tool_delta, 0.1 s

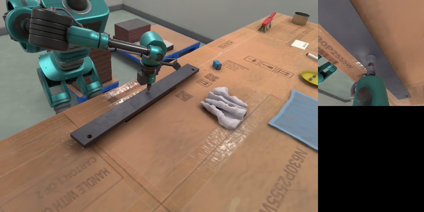R 5 488 672, 0 100 0, 52 0 -85, 0. Camera 522, 5 63 78, 100 -9 0

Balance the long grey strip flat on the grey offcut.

R500500502500500500540
